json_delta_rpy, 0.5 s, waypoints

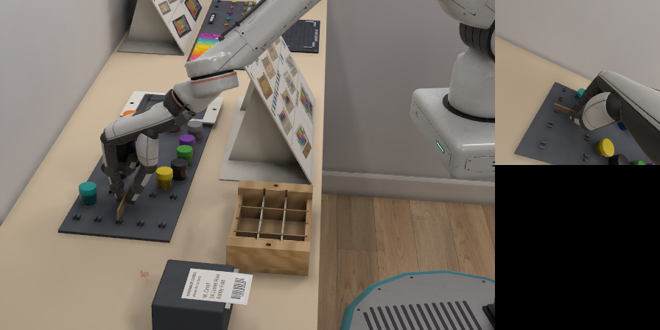R 835 183 42, 13 12 -98, 93 -35 8, 0, tips 21 55 176, 23 74 178, 9 62 101, -14 57 90, -30 56 81. Base. Camera 801 1549 859, -13 -86 -49, -99 13 2

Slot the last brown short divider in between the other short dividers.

{"arm": {"position": {"x": -41.4, "y": 18.7, "z": 25.6}, "rotation": {"roll": 0.2, "pitch": 0.4, "yaw": -14.0}, "thumb": {"thumb_x": 1.1, "thumb_y": 13.6, "thumb_z": -4.3}, "index": {"index_x": 2.0, "index_y": -14.3, "index_z": -5.3}, "middle": {"middle_x": 0.0, "middle_y": 0.1, "middle_z": -8.1}, "ring": {"ring_x": 0.2, "ring_y": 1.1, "ring_z": -7.9}, "little": {"little_x": 0.2, "little_y": 1.7, "little_z": -5.6}}, "base": {"forward": 0.0, "left": -0.2, "turn_left": 0.0}}
